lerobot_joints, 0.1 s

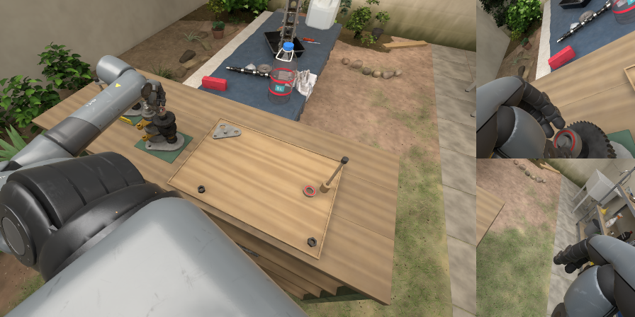R joints 5 135 -29 134 69 -17 63, 486 -380 331, 0 0 -100, 100 0 0, 96, tips 17 -13 122, 29 106 123, 6 107 125, -18 107 121. L joints -36 54 34 105 49 -59 24, 347 680 217, 0 0 -100, -81 -59 0, 22, tips 17 -28 124, 25 -67 125, 6 -66 125, -13 -40 67. Torso joints 816. Base. Head 43 54. Camera 103 50 721, 43 40 -81, 68 -73 0
{"right_j1.pos": 4.9, "right_j2.pos": 135.1, "right_j3.pos": -28.6, "right_j4.pos": 134.0, "right_j5.pos": 69.4, "right_j6.pos": -17.1, "right_j7.pos": 62.6, "right_grip.pos": 100, "right_thumb_x.pos": 16.8, "right_thumb_y.pos": -12.7, "right_thumb_z.pos": 121.9, "right_index_x.pos": 29.1, "right_index_y.pos": 106.0, "right_index_z.pos": 123.5, "right_middle_x.pos": 5.6, "right_middle_y.pos": 107.0, "right_middle_z.pos": 124.6, "right_ring_x.pos": -18.0, "right_ring_y.pos": 106.8, "right_ring_z.pos": 121.1, "left_j1.pos": -35.8, "left_j2.pos": 54.1, "left_j3.pos": 34.1, "left_j4.pos": 105.4, "left_j5.pos": 49.5, "left_j6.pos": -58.6, "left_j7.pos": 23.9, "left_grip.pos": 23, "left_thumb_x.pos": 17.1, "left_thumb_y.pos": -27.7, "left_thumb_z.pos": 123.7, "left_index_x.pos": 25.3, "left_index_y.pos": -66.9, "left_index_z.pos": 124.7, "left_middle_x.pos": 5.6, "left_middle_y.pos": -65.9, "left_middle_z.pos": 124.7, "left_ring_x.pos": -13.1, "left_ring_y.pos": -40.0, "left_ring_z.pos": 66.9, "t1.pos": 815.6, "forward.pos": 0.0, "left.pos": 0.0, "turn_left.pos": 0.0, "pan.pos": 43.1, "tilt.pos": 53.9}

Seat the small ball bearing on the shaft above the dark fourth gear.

{"right_j1.pos": 4.9, "right_j2.pos": 135.1, "right_j3.pos": -28.6, "right_j4.pos": 134.0, "right_j5.pos": 69.4, "right_j6.pos": -17.1, "right_j7.pos": 62.6, "right_grip.pos": 100, "right_thumb_x.pos": 16.8, "right_thumb_y.pos": -12.7, "right_thumb_z.pos": 121.9, "right_index_x.pos": 29.1, "right_index_y.pos": 105.9, "right_index_z.pos": 123.5, "right_middle_x.pos": 5.6, "right_middle_y.pos": 107.0, "right_middle_z.pos": 124.6, "right_ring_x.pos": -18.0, "right_ring_y.pos": 106.8, "right_ring_z.pos": 121.1, "left_j1.pos": -35.9, "left_j2.pos": 54.2, "left_j3.pos": 34.2, "left_j4.pos": 105.5, "left_j5.pos": 49.5, "left_j6.pos": -58.8, "left_j7.pos": 23.9, "left_grip.pos": 12, "left_thumb_x.pos": 17.1, "left_thumb_y.pos": -36.6, "left_thumb_z.pos": 121.7, "left_index_x.pos": 25.3, "left_index_y.pos": -61.9, "left_index_z.pos": 123.7, "left_middle_x.pos": 5.6, "left_middle_y.pos": -60.9, "left_middle_z.pos": 122.7, "left_ring_x.pos": -13.1, "left_ring_y.pos": -40.0, "left_ring_z.pos": 65.9, "t1.pos": 815.6, "forward.pos": 0.0, "left.pos": 0.0, "turn_left.pos": 0.0, "pan.pos": 43.0, "tilt.pos": 53.9}
